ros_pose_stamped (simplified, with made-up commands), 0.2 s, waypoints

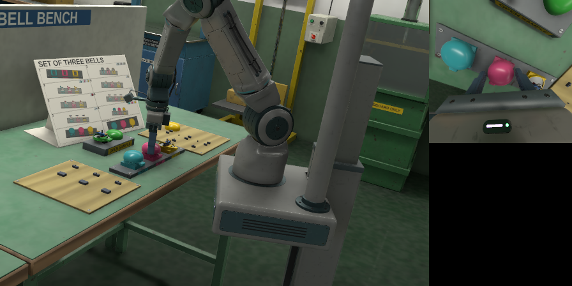R 383 -154 45, 0 0 -100, 8 -100 0, 67. Base. Camera 226 1330 595, -2 -95 -32, -99 -3 15
pose: {position: {x: 0.3828, y: -0.1544, z: 0.0452}, orientation: {x: 0.999, y: 0.042, z: 0.000, w: 0.001}}
gripper: {position: 0.0665}
base: {forward: 0.0000, left: 0.0000, turn_left: 0.000}

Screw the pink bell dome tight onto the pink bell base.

pose: {position: {x: 0.3827, y: -0.1549, z: 0.0455}, orientation: {x: 0.874, y: 0.486, z: 0.000, w: 0.002}}
